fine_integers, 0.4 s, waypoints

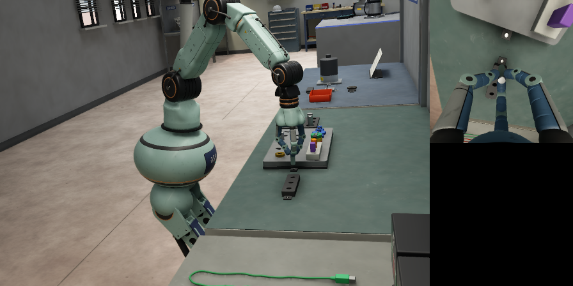R 428 -285 72, -1 0 -100, 97 -24 0, 10, tips 0 -12 146, 11 7 147, -11 7 146. Base. Camera 627 -1763 572, -28 92 -29, 96 26 -11
42754,-28476,7175,-24719,-19348,74,999,0,-1236,14648,1150,693,14673,-1143,661,14633,0,0,0

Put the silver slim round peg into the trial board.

42061,-13903,7605,-24695,-19327,76,0,0,-422,14217,-1,-57,13972,-42,111,13982,0,-6,0
